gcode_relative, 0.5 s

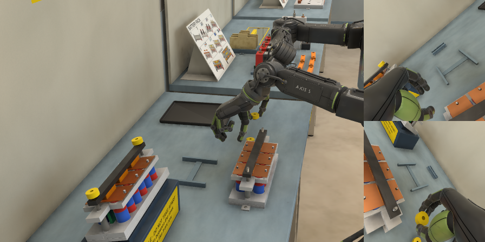R 458 59 145, 0 -1 -100, 92 40 -1, 21, tips 14 30 123, 23 67 125, 6 66 125, -10 43 56, -22 42 51. L 523 349 200, -1 0 -100, -98 18 1, 31, tips 15 -23 124, 24 -70 126, 7 -70 125, -10 -40 66, -21 -39 60. Base. Camera 460 1640 822, 14 -90 -40, -99 -14 -4

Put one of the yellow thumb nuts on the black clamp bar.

T1 G91 G1 X-21.0 Y50.4 Z0.0 A-0.3 B-0.4 C1.1 S5.6
T2 G91 G1 X0.0 Y0.4 Z-0.1
